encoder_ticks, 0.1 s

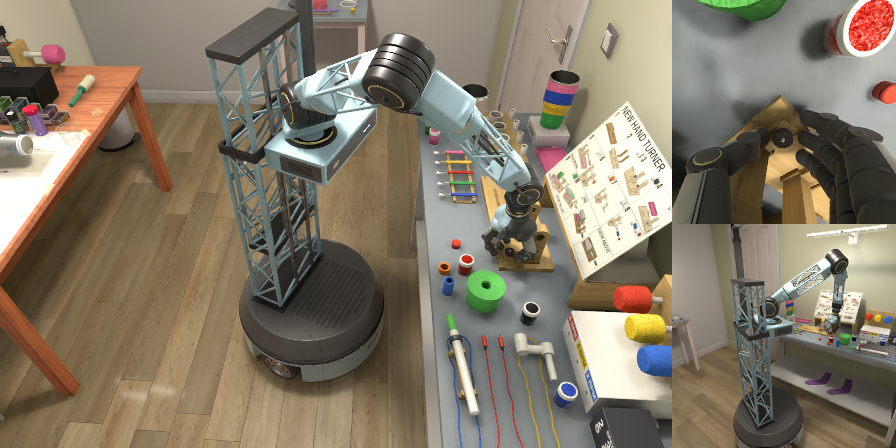R joints 36 53 43 109 -46 34 -126, 701 10 50, 6 16 -99, -94 34 0, 37, tips 0 -31 176, 30 29 178, 0 29 178, -30 29 178. Torso joints 531. Base. Camera 743 -1064 1132, -35 62 -70, 88 47 -3
2456,2648,2543,3289,1523,2433,611,37,0,-31,176,30,29,178,0,29,178,-30,29,178,531,0,0,2048

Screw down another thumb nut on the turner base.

2456,2648,2542,3288,1523,2432,612,36,0,-30,176,30,28,178,0,27,178,-30,28,178,531,0,0,2048
